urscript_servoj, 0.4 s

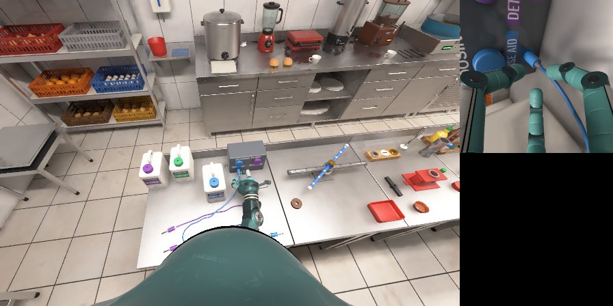R joints 19 -6 83 -56 25 -107, 536 -47 59, 78 22 -58, -62 24 -74, 31, tips 0 -24 152, 20 12 152, -20 12 152. Torso joints 741. Base. Camera 104 2 829, 61 1 -79, 2 -100 0
servoj([0.3396, -0.1055, 1.4554, -0.9809, 0.4368, -1.8636])
rq_move(202)
set_thumb([0.000, -0.024, 0.152])
set_index([0.020, 0.012, 0.152])
set_middle([-0.020, 0.012, 0.152])
set_torso([0.741])
set_base([0.000, 0.000, 0.0000])

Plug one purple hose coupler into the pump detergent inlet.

servoj([0.1938, -0.1626, 1.6605, -0.9874, -0.1120, -1.5354])
rq_move(201)
set_thumb([0.000, -0.025, 0.152])
set_index([0.021, 0.012, 0.152])
set_middle([-0.021, 0.012, 0.152])
set_base([0.000, 0.000, 0.0002])
